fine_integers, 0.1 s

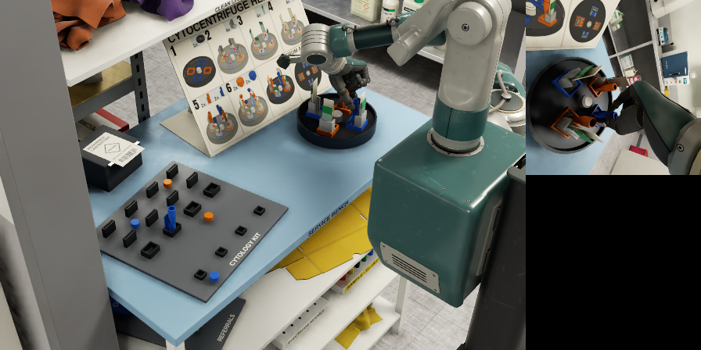R 522 -416 85, -42 -9 -90, 36 -93 -7, 4, tips 15 32 125, 16 58 126, 7 44 68, -10 42 60, -21 40 55. Base. Camera -343 834 1113, 52 -56 -64, -74 -68 0
52201,-41587,8455,29990,5848,-6822,372,1499,3230,12469,1619,5838,12601,654,4366,6753,-965,4178,5983,-2113,4036,5452,0,0,0

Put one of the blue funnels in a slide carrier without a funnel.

52194,-41598,8452,29994,5845,-6824,269,1500,3226,12469,1616,5844,12601,653,4366,6766,-974,4189,5906,-2076,4039,5473,1,-7,1
